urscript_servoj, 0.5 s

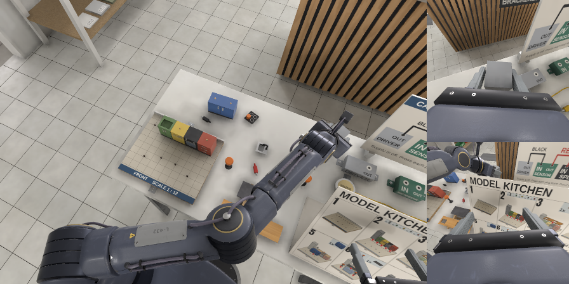R joints 39 -8 -18 125 56 51 61, 353 -395 1071, 77 28 -57, 34 -94 0, 110. L joints -57 98 -73 40 69 28 172, 687 -268 945, 71 -34 -62, -43 -90 0, 55. Torso joints 534. Base. Camera 177 -71 1687, 38 18 -91, 43 -90 0
servoj([0.6864, -0.1483, -0.3062, 2.1731, 0.9860, 0.8948, 1.0624]) # right
rq_move(0) # right
servoj([-0.9966, 1.7046, -1.2757, 0.7025, 1.2059, 0.4949, 2.9985]) # left
rq_move(127) # left
set_torso([0.534])
set_base([0.000, 0.000, 0.0000])

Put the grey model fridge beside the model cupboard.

servoj([-0.9984, 1.6928, -1.2798, 0.7010, 1.1982, 0.5074, 3.0030]) # left
rq_move(174) # left
set_base([0.000, 0.000, -0.0001])
